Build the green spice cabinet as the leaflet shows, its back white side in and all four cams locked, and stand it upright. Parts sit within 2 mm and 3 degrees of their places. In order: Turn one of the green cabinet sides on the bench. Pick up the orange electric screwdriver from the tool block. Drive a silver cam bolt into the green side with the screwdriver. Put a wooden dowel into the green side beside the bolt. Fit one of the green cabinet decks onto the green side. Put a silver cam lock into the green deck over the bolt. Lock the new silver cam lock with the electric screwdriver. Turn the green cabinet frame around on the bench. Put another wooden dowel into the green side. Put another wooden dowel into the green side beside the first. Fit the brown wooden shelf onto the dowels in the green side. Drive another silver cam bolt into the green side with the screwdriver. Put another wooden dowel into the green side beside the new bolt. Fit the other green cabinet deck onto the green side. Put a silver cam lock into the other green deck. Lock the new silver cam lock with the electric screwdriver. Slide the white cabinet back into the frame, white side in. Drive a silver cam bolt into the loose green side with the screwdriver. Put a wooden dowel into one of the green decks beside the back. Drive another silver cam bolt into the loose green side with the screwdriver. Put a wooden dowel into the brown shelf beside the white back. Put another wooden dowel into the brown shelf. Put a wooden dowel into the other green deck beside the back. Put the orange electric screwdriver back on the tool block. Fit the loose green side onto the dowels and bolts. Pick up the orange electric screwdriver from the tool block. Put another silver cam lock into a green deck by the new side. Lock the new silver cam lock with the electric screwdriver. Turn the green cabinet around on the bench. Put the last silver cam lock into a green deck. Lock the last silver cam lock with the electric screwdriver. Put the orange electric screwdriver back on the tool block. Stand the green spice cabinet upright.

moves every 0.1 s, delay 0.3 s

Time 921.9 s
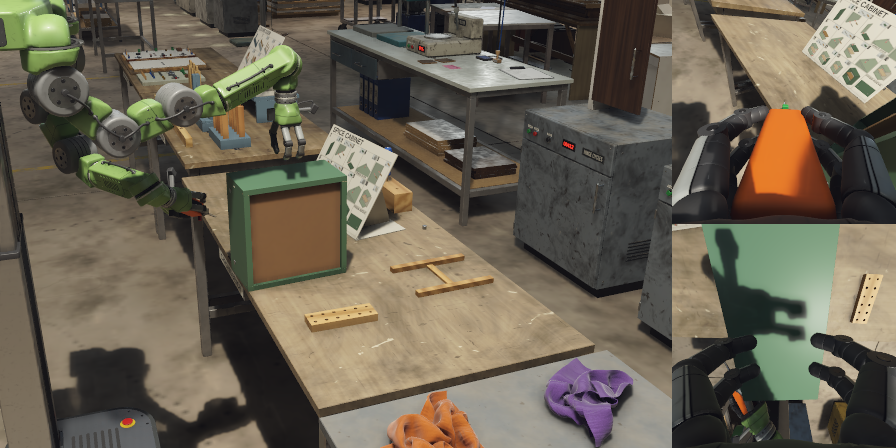C523 R463656752501600500541500409055t518465635i518536636m482536636r482464636e399610711 L393699764535549580593477473034t519526646i518476646m482475646r482526646e313658763

L488479467515523496500i501543476m501543477r501456475
L488480470513520495500i501543476m501543477r501456475
L488481472512518495500i501543476m501543478r501456476
L488482473511517496500i501543476m501543478r501456476
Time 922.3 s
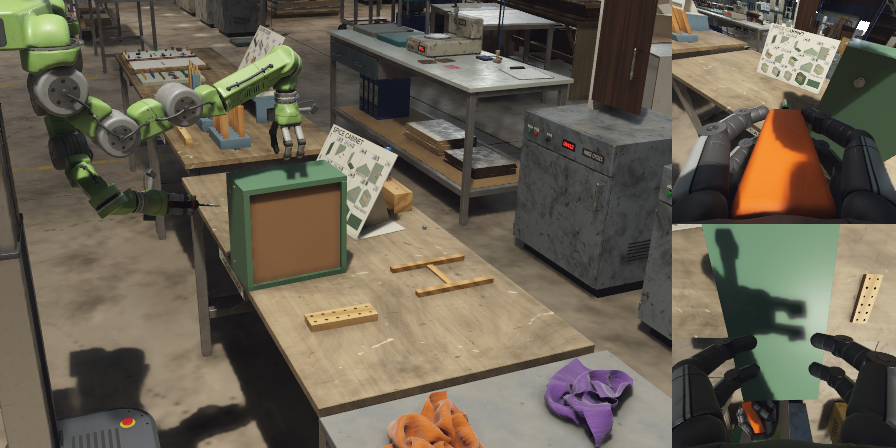C523 R463656752501600500541500409055t518465635i518536636m482536636r482464636e399610711 L390689748566528570575486435034t519526646i518476646m482475646r482526646e307657767

L488483474511516496500i501543476m501543478r501456476
L490486479509513496500i501543476m502543478r501456476
L493490486506509497500i502543476m502543477r501456476
L496494493503505499500i502543476m502543477r502456476
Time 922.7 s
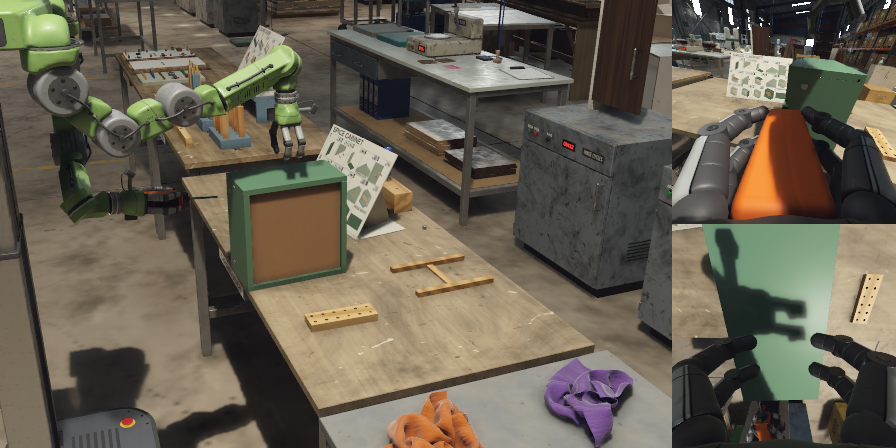C523 R463656752501600500541500409055t518465635i518536636m482536636r482464636e399610711 L385681736585511552553495415034t519526646i518476646m482475646r482526646e305656772

Li502543476m502543478r502456476e501490498
Li502543476m502543478r502456476
Li502543477m502543478r502456476e501494497
Li502543477m502543478r502456476
